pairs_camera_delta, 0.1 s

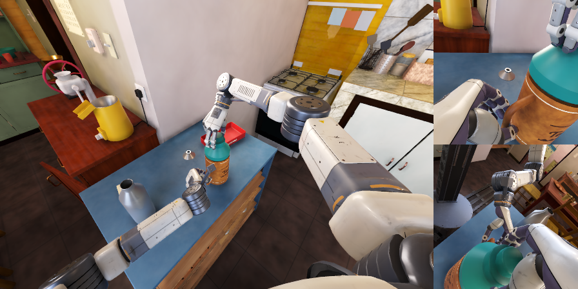R 2 -17 705, 0 73 68, -55 57 -61, 67, tips 14 5 124, 24 87 126, 6 87 125, -10 42 56, -22 42 51. L -44 139 743, 46 16 87, 75 45 -48, 18, tips 15 -31 124, 21 -63 125, 4 -63 125, -12 -64 122, -28 -66 109. Base. Head -21 43. Camera 1469, 0 -73 -68

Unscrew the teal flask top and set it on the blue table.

R: position x=+2 y=-1 z=-1 rotation rx=+0.0 ry=+20.9 rz=+19.4 grip=+8 thumb thumb_x=+1 thumb_y=-3 thumb_z=+0 index index_x=+0 index_y=+4 index_z=+0 middle middle_x=+0 middle_y=+4 middle_z=+0 ring ring_x=+0 ring_y=-2 ring_z=+6 little little_x=+0 little_y=-1 little_z=+3 | L: position x=+1 y=+0 z=+0 rotation rx=+0.1 ry=-0.1 rz=+0.1 grip=-1 thumb thumb_x=+0 thumb_y=+0 thumb_z=-1 index index_x=+0 index_y=+0 index_z=+0 middle middle_x=+0 middle_y=+0 middle_z=+0 ring ring_x=+0 ring_y=+0 ring_z=+0 little little_x=+0 little_y=-1 little_z=+0 | base forward=+0 left=+0 turn_left=+0.0 | head pan=+0.1 tilt=+0.0
